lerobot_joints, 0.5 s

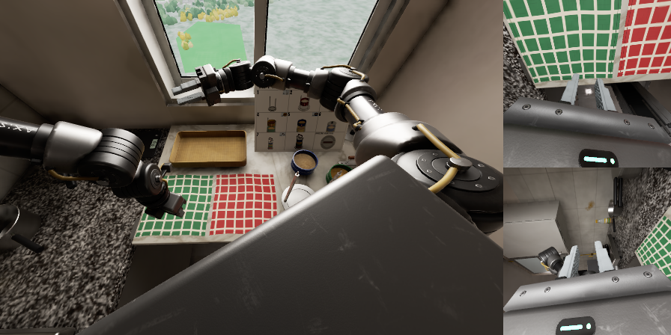R joints 72 40 -74 88 -19 36 -30, 616 -69 330, 8 99 -7, 16 -8 -98, 30. L joints 109 4 -127 125 -50 -3 -23, 379 93 114, -1 0 -100, -72 -69 0, 30. Torso joints 846. Base. Camera 111 -34 643, 47 -27 -84, -50 -87 0
{"right_j1.pos": 72.0, "right_j2.pos": 39.8, "right_j3.pos": -74.1, "right_j4.pos": 87.8, "right_j5.pos": -19.2, "right_j6.pos": 36.1, "right_j7.pos": -30.0, "right_grip.pos": 27, "left_j1.pos": 108.7, "left_j2.pos": 4.1, "left_j3.pos": -127.3, "left_j4.pos": 125.2, "left_j5.pos": -50.3, "left_j6.pos": -3.0, "left_j7.pos": -22.9, "left_grip.pos": 27, "t1.pos": 846.0, "forward.pos": 0.0, "left.pos": 0.0, "turn_left.pos": 0.0}

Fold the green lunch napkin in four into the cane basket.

{"right_j1.pos": 84.9, "right_j2.pos": 25.9, "right_j3.pos": -85.9, "right_j4.pos": 72.0, "right_j5.pos": -35.8, "right_j6.pos": 38.5, "right_j7.pos": -26.5, "right_grip.pos": 27, "left_j1.pos": 105.5, "left_j2.pos": 6.9, "left_j3.pos": -127.1, "left_j4.pos": 125.5, "left_j5.pos": -52.4, "left_j6.pos": -5.7, "left_j7.pos": -20.7, "left_grip.pos": 27, "t1.pos": 846.0, "forward.pos": 0.1, "left.pos": 0.0, "turn_left.pos": 0.0}
